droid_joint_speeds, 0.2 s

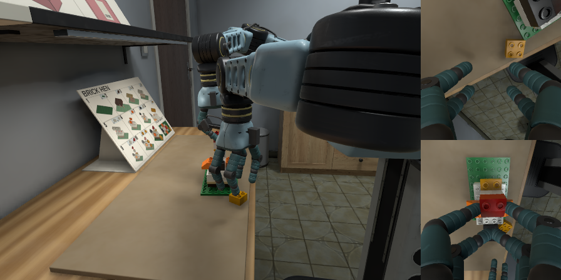R joints 113 8 -100 90 -64 85 71, 398 46 946, -6 0 -100, -99 -12 6, 24, tips 18 -17 128, 19 23 131, -19 6 125, -19 -4 125. L joints 111 64 -105 137 -81 86 -48, 334 194 895, 0 0 -100, -49 -87 0, 46, tips 18 31 131, 19 -31 131, -19 -31 131, -19 31 131. Torso joints 597. Base. Camera 285 691 1157, 19 -93 -32, -98 -19 -4

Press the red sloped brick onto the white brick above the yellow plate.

[0.04, -0.02, 0.03, -0.05, 0.03, 0.07, -0.01, 0.80, 0.000, -0.117, 0.053, 0.000, 0.188, 0.106, 0.000, 0.124, 0.086, 0.000, -0.119, 0.086, -0.07, -0.25, 0.01, 0.00, -0.04, -0.10, 0.23, 0.58, 0.000, 0.000, 0.000, 0.000, 0.000, 0.000, 0.000, 0.000, 0.000, 0.000, 0.000, 0.000, 0.001, 0.000, 0.000, 0.00]
